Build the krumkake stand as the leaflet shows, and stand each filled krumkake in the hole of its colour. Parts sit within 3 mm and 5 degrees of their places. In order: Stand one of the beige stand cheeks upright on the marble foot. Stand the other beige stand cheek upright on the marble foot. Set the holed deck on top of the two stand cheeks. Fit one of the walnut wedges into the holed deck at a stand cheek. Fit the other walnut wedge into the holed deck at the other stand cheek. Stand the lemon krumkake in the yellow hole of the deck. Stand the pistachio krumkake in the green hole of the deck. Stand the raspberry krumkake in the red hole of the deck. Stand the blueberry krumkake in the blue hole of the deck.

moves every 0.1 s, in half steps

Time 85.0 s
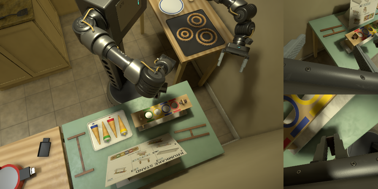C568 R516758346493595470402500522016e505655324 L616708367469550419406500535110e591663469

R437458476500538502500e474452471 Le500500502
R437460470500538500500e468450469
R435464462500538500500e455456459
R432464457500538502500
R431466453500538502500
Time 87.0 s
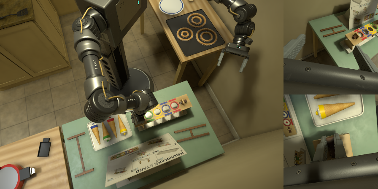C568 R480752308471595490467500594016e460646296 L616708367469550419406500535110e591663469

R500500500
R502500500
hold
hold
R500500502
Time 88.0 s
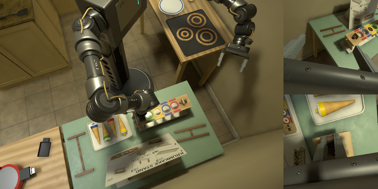C568 R482753308471595490467500594016e461646296 L616708367469550419406500535110e591663469

hold
R500500502
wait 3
R502498501
R504498501
R507500502
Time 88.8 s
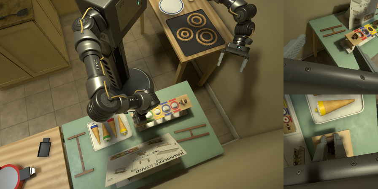C568 R483753308471595490467500594016e462646297 L616708367469550419406500535110e591663469

R507500502
R507500502
R504500501500500500511
hold
hold
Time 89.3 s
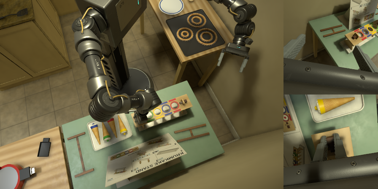C568 R484753309471595490467500594016e463646297 L616708367469550419406500535110e591663469

hold
hold
hold
hold
R498500500501500496500
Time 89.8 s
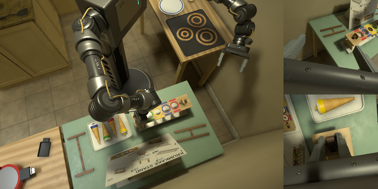C568 R484753309471595490467500594027e463646297 L616708367469550419406500535110e591663469

R496500499504500491500
R491502498506500482500
R487504497508500475500e407518479
R483504496510500473500e384530479
R482502494512500472500e381528486
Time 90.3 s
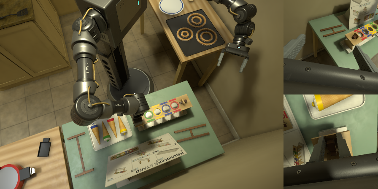C568 R481753308489599496467500594027e445649293 L616708367469550419406500535110e592663469

R488500495508500475500e406516494 Le500498500
R493500498504500483500
R498500499502500491500
hold
hold
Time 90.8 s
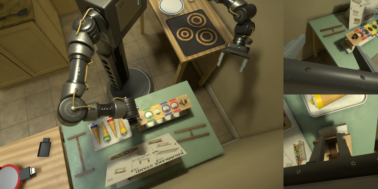C568 R480754307500600500467500594027e431652293 L616708367469550419406500535110e592663469

hold
R498500500500500500480
hold
hold
hold
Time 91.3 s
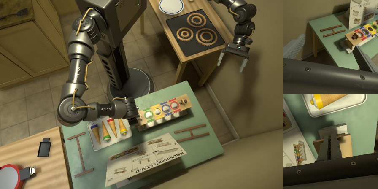C568 R480754307500600500467500594003e431652293 L616708367469550419406500535110e592663469

hold
hold
R500500502
R502500501
R507500502
R511498503
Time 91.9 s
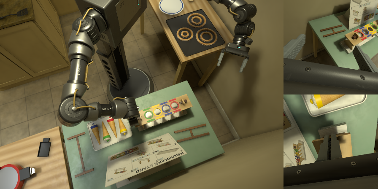C568 R481754308500600500467500594003e432652293 L616708367469550419406500535110e592663469

R514498505
R514500505
R511500503
R509500502
R505500503
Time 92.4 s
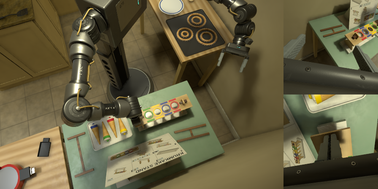C568 R484754309500600500467500594003e435652293 L616708367469550419406500535110e592663470

hold
hold
hold
R498494499
R493486498
R491470498
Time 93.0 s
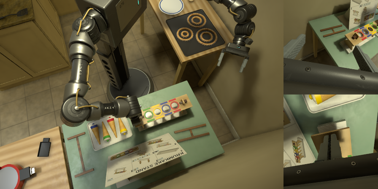C568 R483752308500600500467500594003e434651293 L616708367469550419406500535110e592663470

R491460496500502500540
R487468491502508501540
R482486484503518505540
R475510475504526507540
R471530472502534508532
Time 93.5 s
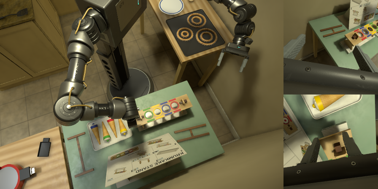C568 R479748304497600502480497598059e429649293 L616708367469550419406500535110e592663469

R471536474502538510500
R476530479504540509500
R482524484504538509500
R482524486504538509500e504506501
R484522485502538510500e510508500
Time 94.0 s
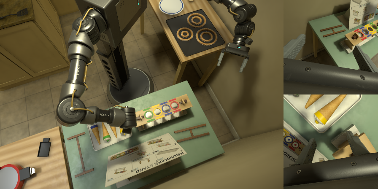C568 R473756299490599508516493598070e429653293 L616707367469550419406500535110e592663470

R482522486502540510500e506506501
R482520486504540509500
R485518487504538507500
R487518489504538507500
R487516491504538509500
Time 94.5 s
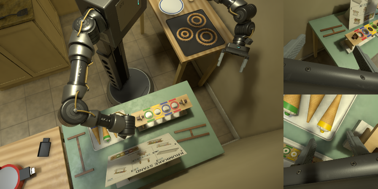C568 R469761296487598516550493586070e430655293 L616708367469550419406500535110e592663469

R490512492504538509500
R492512494504538509500
R492512494502538510500
R490512494502540510500
R490512494504538509500
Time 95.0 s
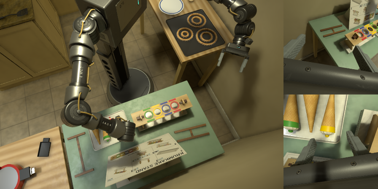C568 R466764294485596525577496563070e432659293 L616708367469550419406500535110e592663469

R490512494504538509500
R492512494504538507500
R492510494504534507500
R492508494501526506500
R495506497501518504500
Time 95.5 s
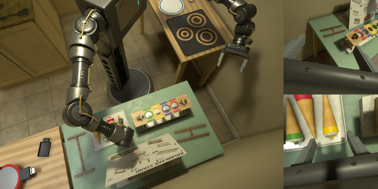C568 R464767292487594531592500539070e432662293 L616708367469550419406500535110e592663469

hold
hold
hold
R499508502
R499518504
R498534507e515512501
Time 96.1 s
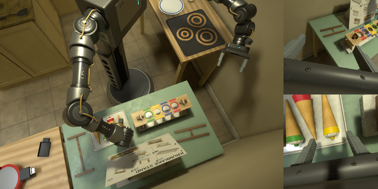C568 R464769293488594532593500537070e432663294 L616708367469550419406500535110e592663469

R496544509500500500497
R494548510
R496546509
R498536507500500500497
R498526507
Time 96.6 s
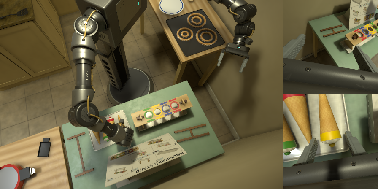C568 R463780295487594532593500537064e436669295 L616708367469550419406500535110e592663470

R499518504500500500497
R499512502
R499504502500500500497
R500500500
hold
